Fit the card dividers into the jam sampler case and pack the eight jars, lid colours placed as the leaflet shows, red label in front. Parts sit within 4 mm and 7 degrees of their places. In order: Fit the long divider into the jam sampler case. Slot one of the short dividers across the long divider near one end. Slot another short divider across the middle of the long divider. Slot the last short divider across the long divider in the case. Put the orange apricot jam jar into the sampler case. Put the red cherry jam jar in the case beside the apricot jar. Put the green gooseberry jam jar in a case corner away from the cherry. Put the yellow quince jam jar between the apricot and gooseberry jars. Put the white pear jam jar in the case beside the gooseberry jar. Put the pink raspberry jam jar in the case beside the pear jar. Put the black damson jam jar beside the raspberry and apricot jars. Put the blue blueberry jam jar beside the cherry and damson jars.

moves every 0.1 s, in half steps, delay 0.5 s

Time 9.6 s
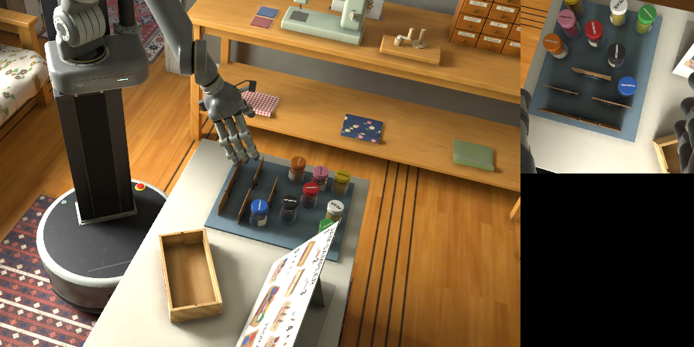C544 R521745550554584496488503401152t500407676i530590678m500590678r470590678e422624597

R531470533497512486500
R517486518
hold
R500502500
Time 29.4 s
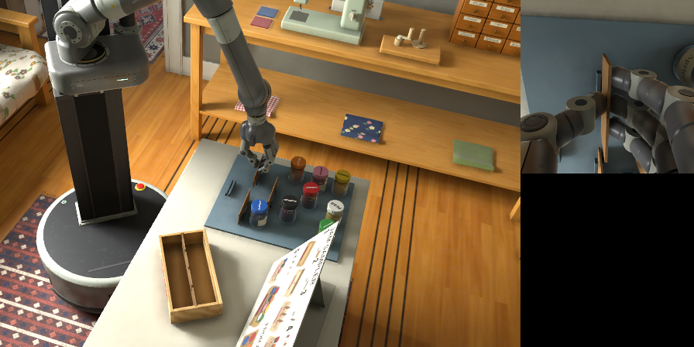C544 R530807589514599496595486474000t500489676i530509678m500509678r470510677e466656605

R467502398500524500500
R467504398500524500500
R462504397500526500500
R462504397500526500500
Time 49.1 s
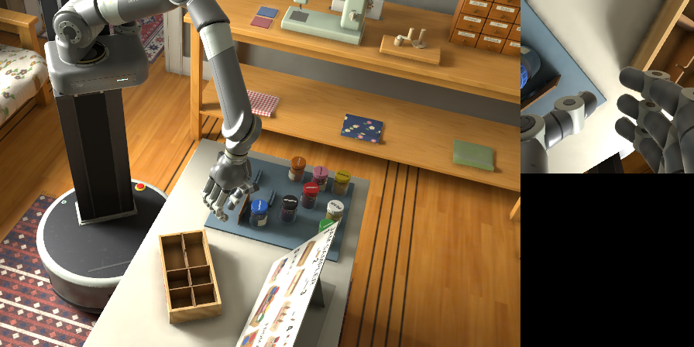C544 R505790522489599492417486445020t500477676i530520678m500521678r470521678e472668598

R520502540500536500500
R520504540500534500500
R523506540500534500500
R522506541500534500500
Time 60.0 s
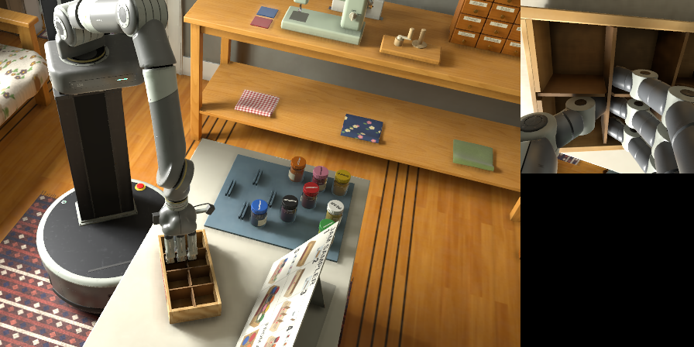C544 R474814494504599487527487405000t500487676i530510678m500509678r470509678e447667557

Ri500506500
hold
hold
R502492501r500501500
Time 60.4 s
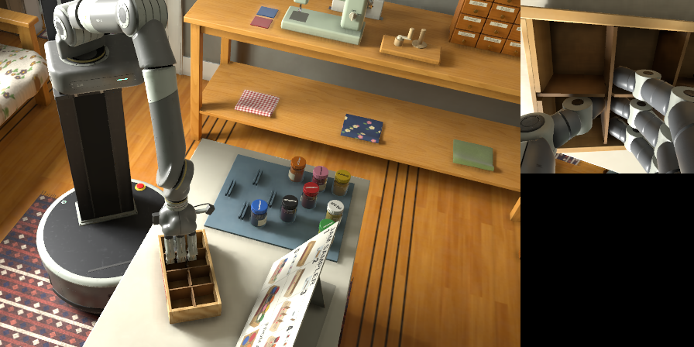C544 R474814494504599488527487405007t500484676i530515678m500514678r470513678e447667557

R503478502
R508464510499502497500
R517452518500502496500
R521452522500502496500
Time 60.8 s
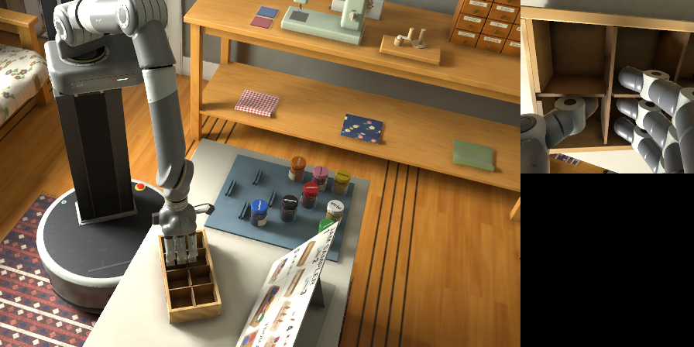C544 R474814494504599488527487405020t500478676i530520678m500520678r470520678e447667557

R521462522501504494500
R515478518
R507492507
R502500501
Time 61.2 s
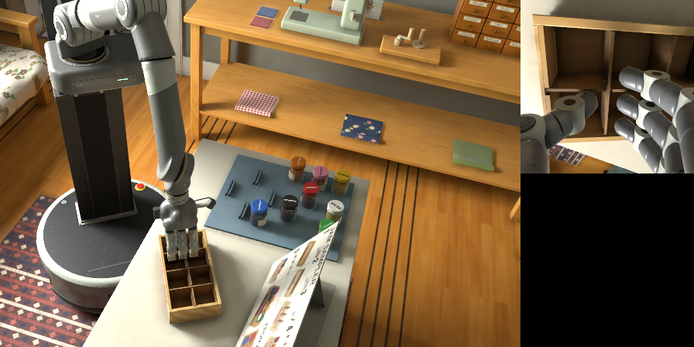C544 R476806496506599487526486404020t500477676i530520678m500521678r470520678e446661560

hold
R498502499
hold
Rt500499500i500501501r500501500
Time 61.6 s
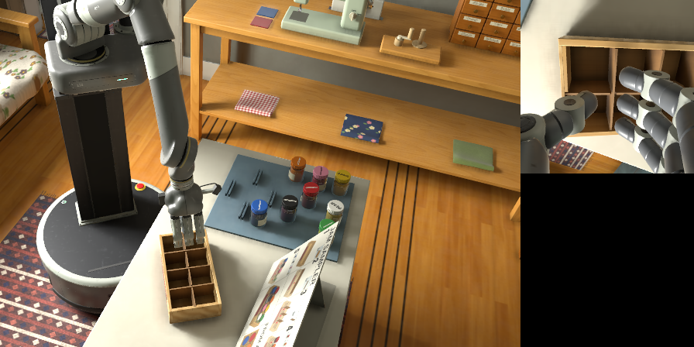C544 R479800500508599488524486404020t500477676i530520678m500521678r470521678e445656564

Rt500490504i500514504m500510503r500515504
Rt500469507i500547505m500533506r500547505
Rt500443504i500578494m500555503r500578494
Rt500441497i500584478m500556497r500583477
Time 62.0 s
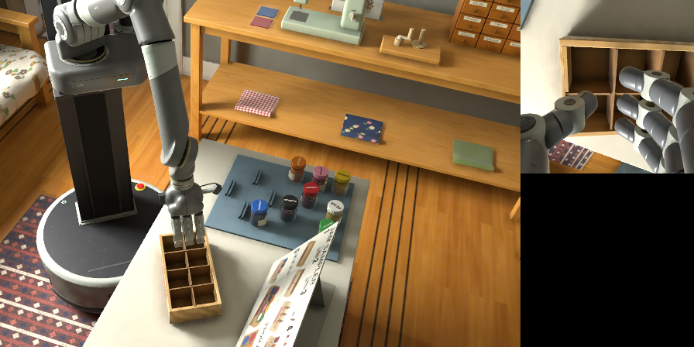C544 R479800500508599488524486404020t500477676i530520678m500521678r470521678e445656564

Rt500458494i500559474m500540493r500558475
Rr500529482
Rt500488495i500512490r500512491
Rt500493497
R502502504499500497500t500501498m500496500
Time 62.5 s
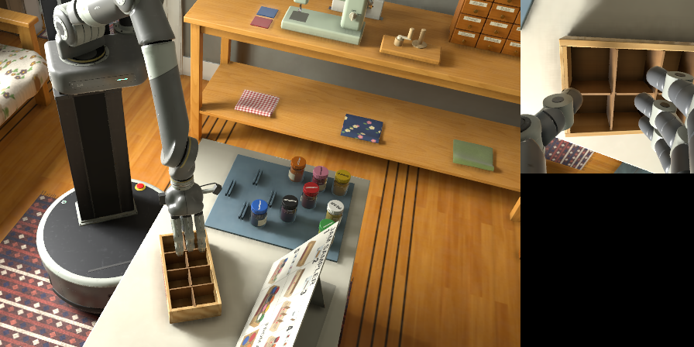C544 R479800500508599488524486404098t500441684i530580682m500561685r470580681e445656564

R518500520499502495500t500511499m500488500r500501499
R535496538501504491500m500488500r500501499
R556492558501506487500t500510499m500489499
R566492573502508482500t500508500m500489500
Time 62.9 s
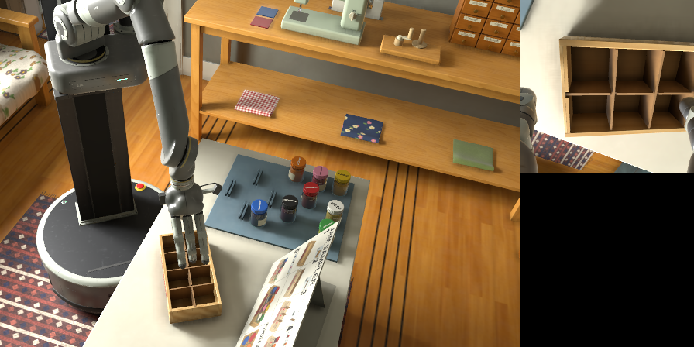C544 R479800500508599488524486404152t500410677i530623658m500590678r470623659e445656564

R570492578501508479500t500508500m500488500
R571492579501508479500t500507500m500488500
R572492577503508480500t500507500m500488500
R572492577503506480500t500507500m500488500
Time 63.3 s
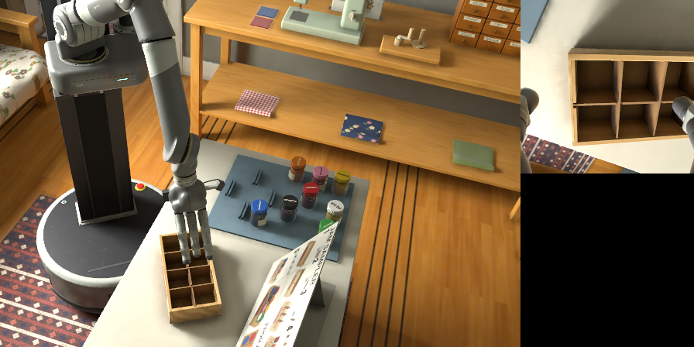C544 R485799506513598488521485403136t500419676i530625657m500578678r470624657e444653567

R571492579501506479500t500508500m500488500
R571492579501508479500t500509500m500488500
R572492577503508480500t500509500m500488500
R572494577503508480500t500509500m500488500
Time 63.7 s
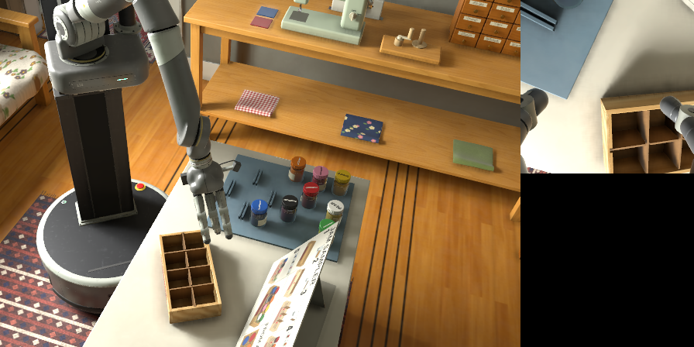C544 R501797524527596487512483402113t500427676i530625657m500564678r470625657e444649571

R572492577501508479500t500510500m500495500
R571492579501508479500t500510500m500495500
R573492580502508478500t500510500m500498500e505524480
R573492580502506478500t500511500e511528481
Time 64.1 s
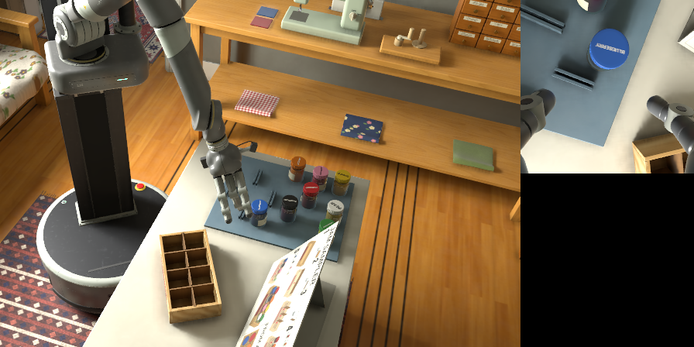C544 R517794541539591486504483401090t500436676i530625657m500549678r470625657e444648572

R572494577501506479500t500506500e523530493
R574492578501508479500t500504499i500498502m500491498r500498502
R573494580501508479500t500503500i500501500m500499500r500500501
R567496574501508479500t500505499i500499501m500495499
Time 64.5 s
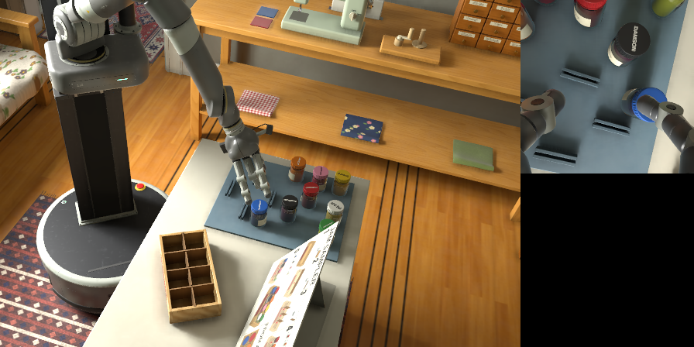C544 R533792559551584484495484401072t500446676i530625657m500541678r470625657e446652570

R552508557500506484500t500504500i500500499m500504501
R533518539502502489500r500501499
R517514518i500504496
R504506505499500497500i500505496
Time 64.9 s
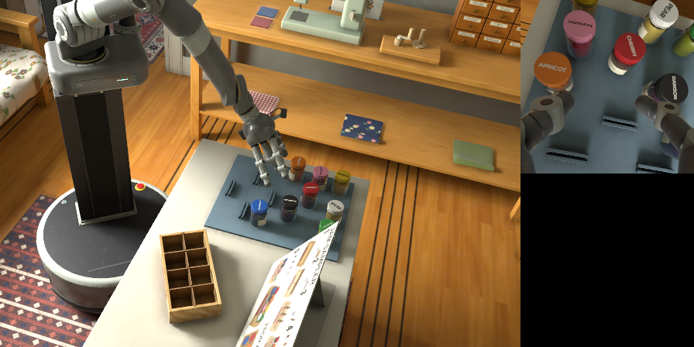C544 R550790577563576482487487402059t500454676i530624657m500536677r470624657e453659571

hold
hold
R499520497i500501499
R499536497
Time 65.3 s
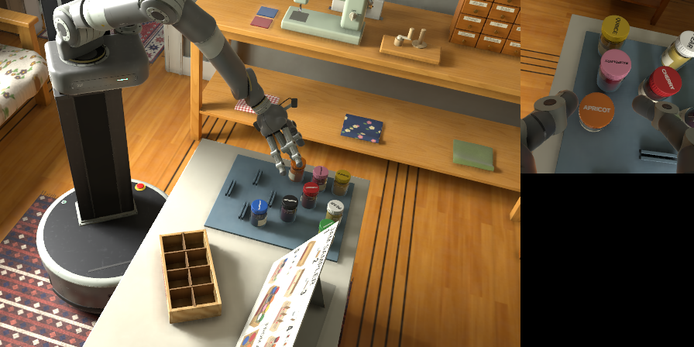C544 R560791588569570480482490402057t500458676i530620661m500538678r470623659e460666573

R499546497
R500550500
R499546502
R500534500
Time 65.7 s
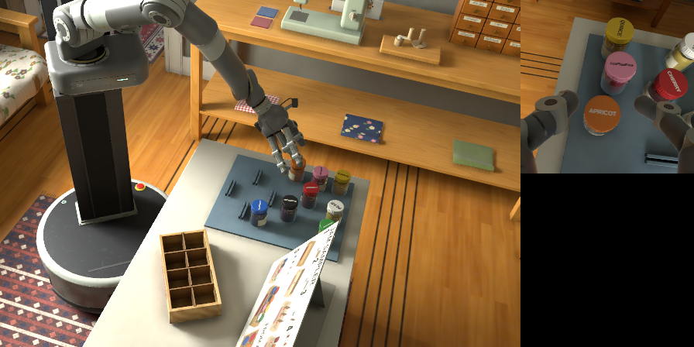C544 R560792589570569480482489402058t500458676i530625657m500539678r470623659e460668572

R498520499
R497508501
hold
hold
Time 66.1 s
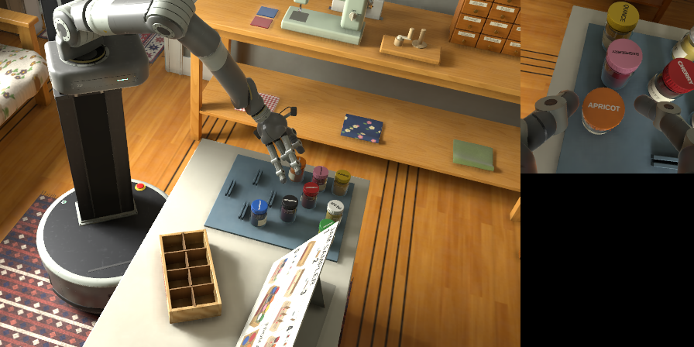C544 R560802588569569480482489402058t500458676i530625657m500539678r470623659e464676570

Rt500504500m500496500
Rt500505500m500495500
Rt500505500m500495500
Rt500505500m500495500
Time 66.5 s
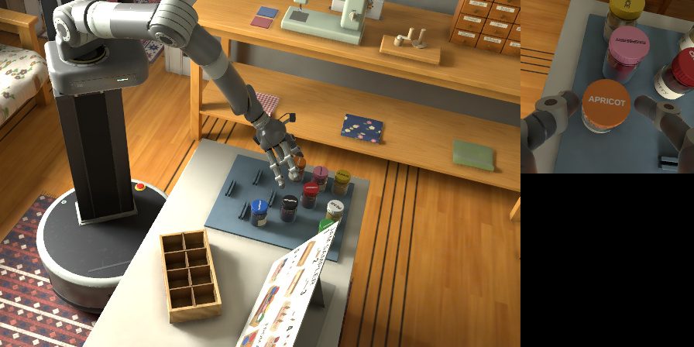C544 R560805588570569480482489402058t500458676i530625657m500539678r470623659e464678569

Rt500505500m500495500
Rt500501500m500499500
Rt500505499i500498502m500491498r500500499
Rt500511497i500494505m500483495r500497503
R500498500t500515496i500493506m500477493r500493506
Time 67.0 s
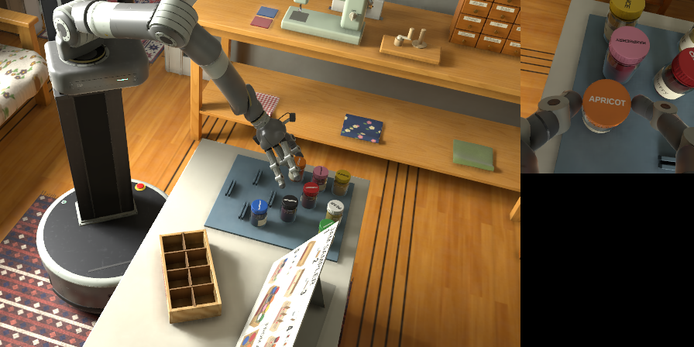C544 R560805588570569480482489402049t500462676i530625657m500535678r470623659e464678569

R500480500i500493506r500492506
R500458500t500516496i500492506m500478493r500491506
R498432499i500492506r500493505
R497410498i500492506r500492505
R486406484i500492505r500492505e453414516
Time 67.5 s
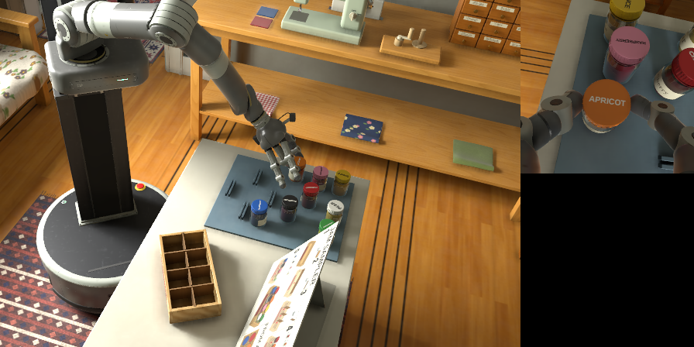C544 R560805588569569480482490402045t500464676i530621660m500532678r470620661e464678569

R473416467500502500500e443422505
R456444442500504500500i500498501r500494503
R444472426500504500500i500496502
R439488420500506500500i500495502r500496502
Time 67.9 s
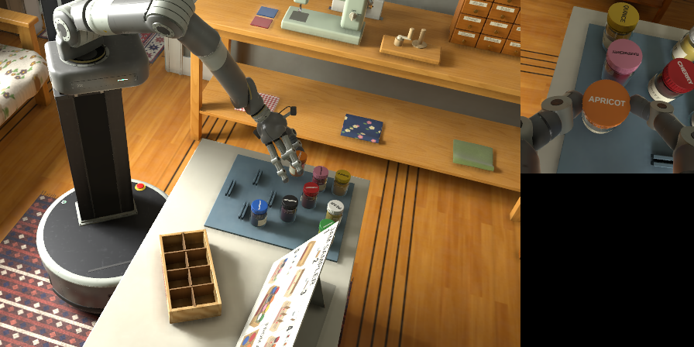C544 R560794588570569480482490402044t500465676i530612667m500532678r470610668e459665573

R438494418500506500500r500496502
R437496419500504500500i500495502r500496502
R435498418500506500500i500494503
R437500419500506500500
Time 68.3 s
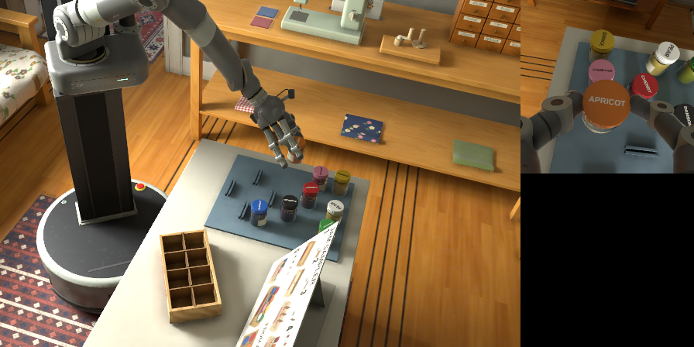C544 R552778579569569478480489403044t500465676i530606671m500532678r470602673e447653569

R436502421500504500500
R436506421500504500500r500498500
R437508419500506500500
R437508419500506500500
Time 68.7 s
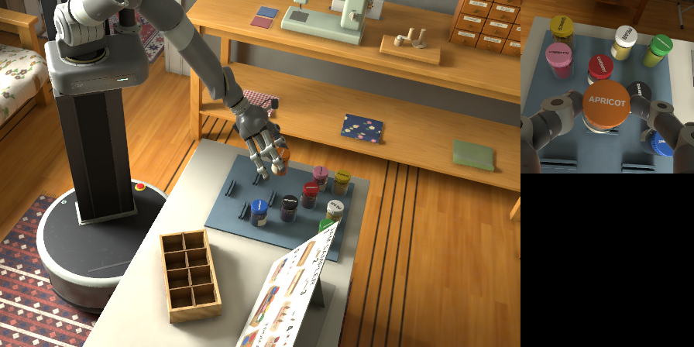C544 R539776560568569476476490403044t500465676i530599674m500532678r470597675e434650561

R437510419500506500500
R436514421500506500500
R438514422500506500500
R439516420500506500500
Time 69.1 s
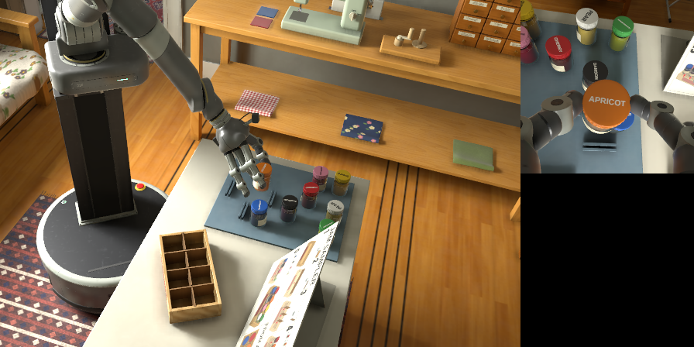C544 R525777542567569473472489404044t500465676i530595676m500532678r470595676e420650552

R439518420500506500500
R436522421500504500500
R438524422500504500500
R438524425500506500500
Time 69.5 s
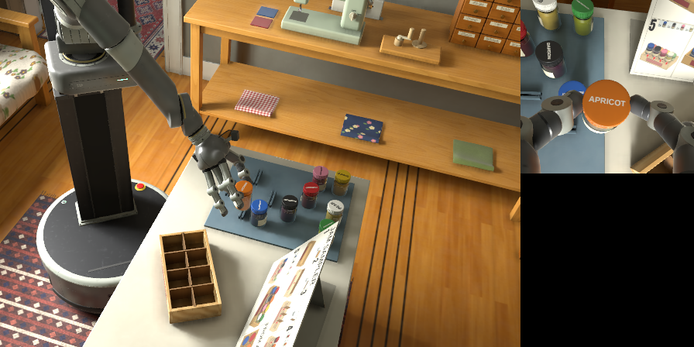C544 R511779524566569470468490406044t500465676i530595676m500532678r470595676e406653545

R442522430500506500500
R454518444500504500500
R468512460500504500500
R485506479
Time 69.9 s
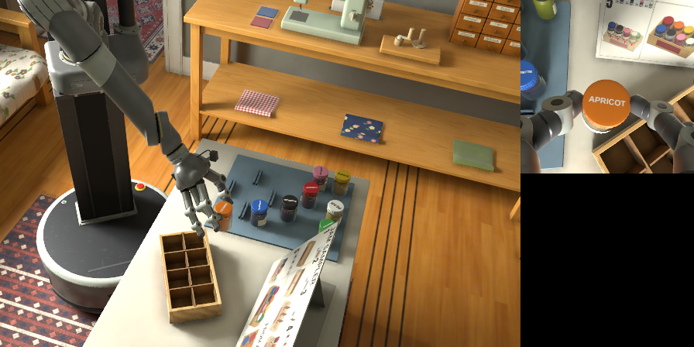C544 R498783506565569468465490407044t500465676i530595677m500532678r470595676e392659539

R496504495
hold
hold
R502520501498500499500
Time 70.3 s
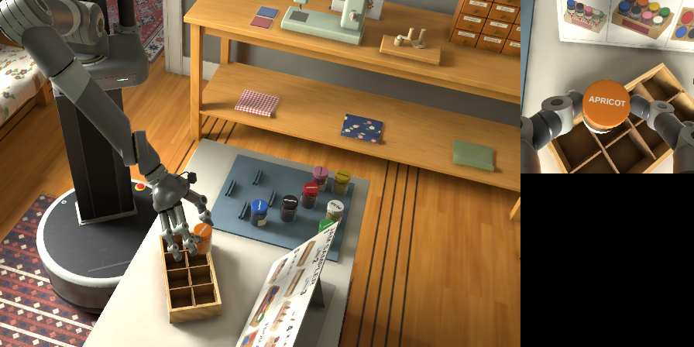C544 R486788492563569466462490408044t500465676i530595677m500532678r470595676e382665535

R503540502
R502556501
R500562500
R499558502
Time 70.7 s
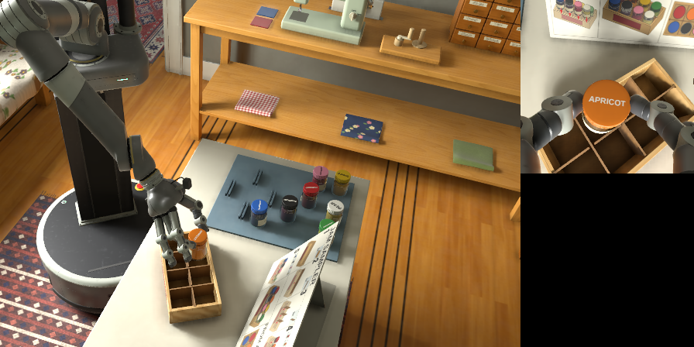C544 R485788490563569465461490409044t500465676i530595677m500532678r470595676e382665535

R499548502
R499528502
hold
hold
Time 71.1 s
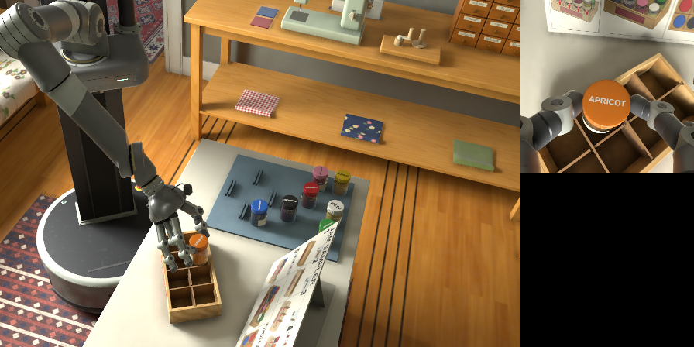C544 R486798490563569465461489409044t500465676i530595677m500532678r470595676e383675530

hold
Rt500512497m500483496
Rt500504499m500494499
Rt500499500m500501500
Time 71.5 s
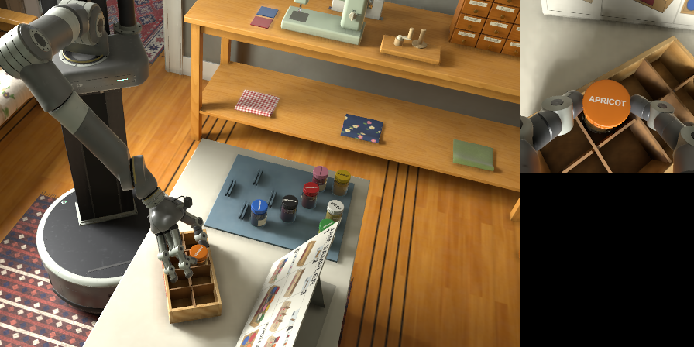C544 R486806490564569465461489409044t500465676i530595677m500532678r470595676e383681528

R500504500t500498500m500502500
Rt500497500m500503500
Rt500496500m500503500
Rt500494500i500515492m500505500r500514493
Rt500496500i500519489r500520489
Rt500498500i500519489
Ri500516489m500501500r500515490
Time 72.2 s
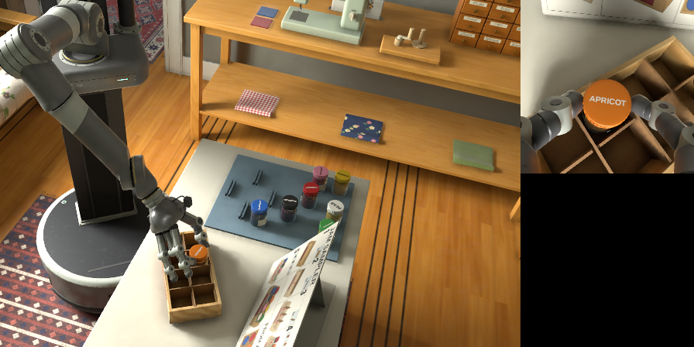C544 R486806490563569465461489409048t500463676i530595677m500534678r470595676e383681528

R500498500i500511491r500512491
R502476501i500507494r500509493
R507454504500498500500i500505496r500505496
R529450522500492500500
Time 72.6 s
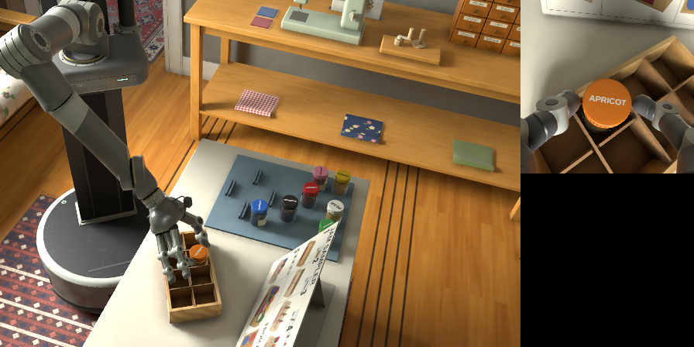C544 R486806490563569465461489409057t500459676i530609669m500539678r470609668e383681528

R555460545500488500500
R573476556500486500500r500501499
R582490562502484501500
R582496564502482501500
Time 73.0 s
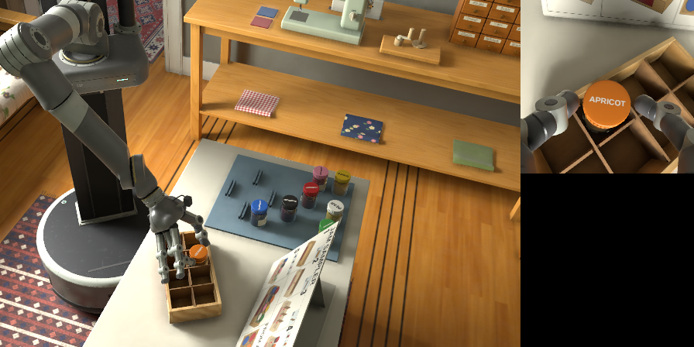C544 R486802490564569465461489409058t500458676i530620661m500539678r470623658e383676530

R582496564500482500500
R581494563500484500500
R581494563500484500500
R580494565500484500500
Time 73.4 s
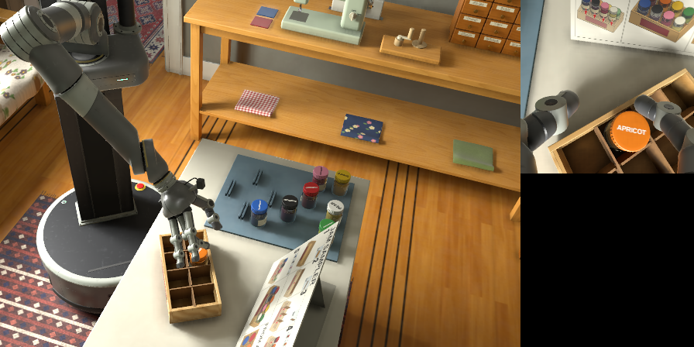C544 R499794501567569471470489405058t500458676i530625657m500539678r470623658e393671532

R580496565500482500500
R581494563500482500500
R581494563500484500500
R582494564500484500500
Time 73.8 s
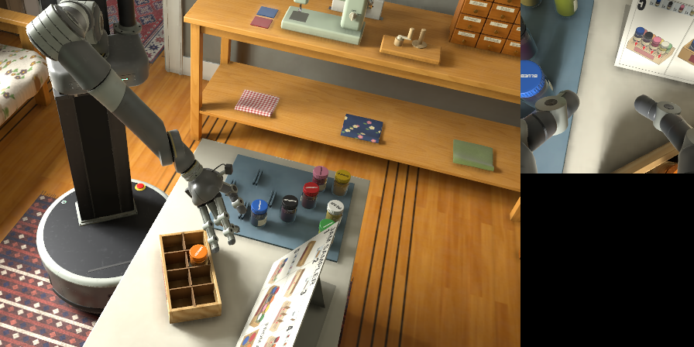C544 R517793515569569480482490402058t500458676i530625657m500539678r470623658e407670534

R582494564500482500500
R581494563498482499500
R581494563499484497500
R579494562501484498500
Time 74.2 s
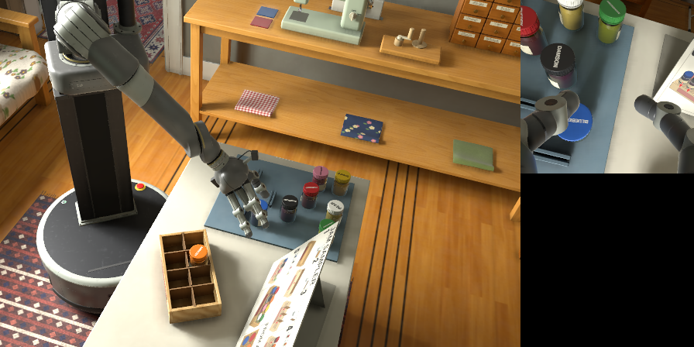C544 R535791530571569489496489401058t500458676i530625657m500539678r470623658e422671539

R575498558500486500500
R557508544500488500500
R536518529500492500500
R516514512
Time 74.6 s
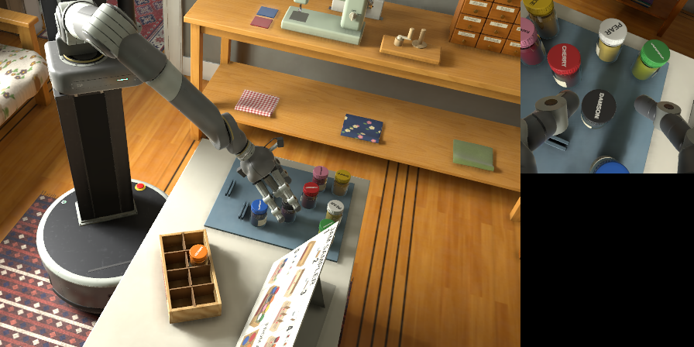C544 R553790545572569499509489401058t500458676i530625657m500539678r470623658e435673544

hold
hold
hold
R500520500
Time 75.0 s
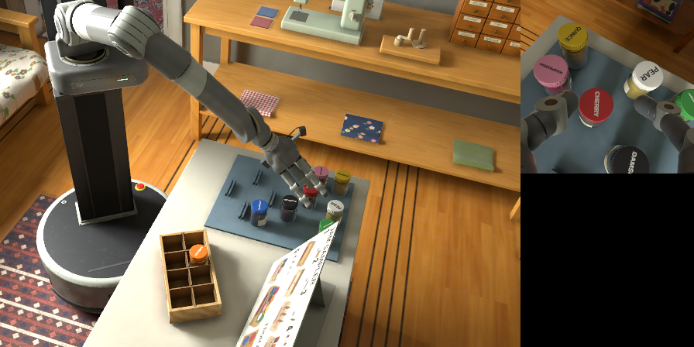C544 R568790557572569507519489402058t500458676i530625657m500539678r470623658e446677549

R498538499
R498548499
R499548497
R497546501
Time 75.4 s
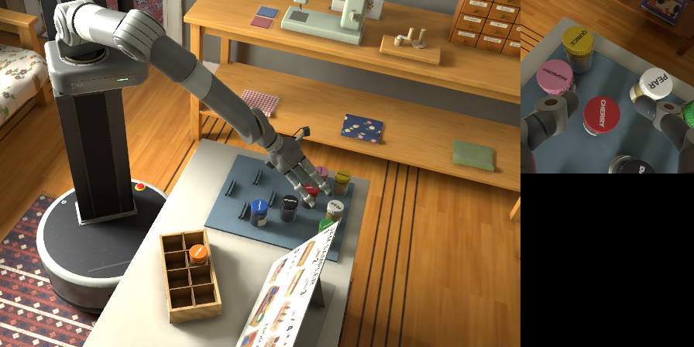C544 R569791558572569507519489403058t500458676i530625657m500539678r470623658e446678550

R497536501
R498520499
hold
R500502500
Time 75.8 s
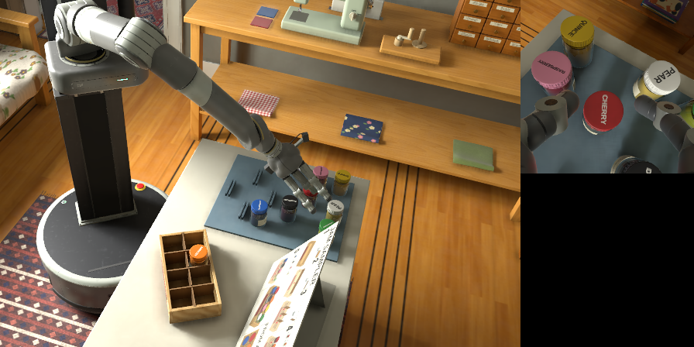C544 R569799558572569507520489403058t500458676i530625657m500539678r470623658e447686547

hold
Rt500504500m500496500
Rt500505500m500495500
Rm500495500
